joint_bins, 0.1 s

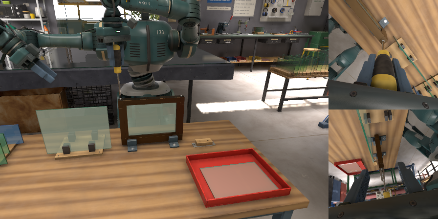R joints 106 81 -94 89 -46 99 -82, 391 -376 1077, -9 65 -76, -99 -14 0, 53. L joints 115 -12 -88 67 113 -98 -62, 388 -144 1120, 2 2 -100, 61 -79 0, 29. Torso joints 381. Base. Camera 1179 -112 1279, -90 17 -41, 18 98 1

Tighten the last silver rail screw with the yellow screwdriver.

128 128 128 128 128 128 128 122 126 128 131 128 124 126 88 3 128 128 128 128
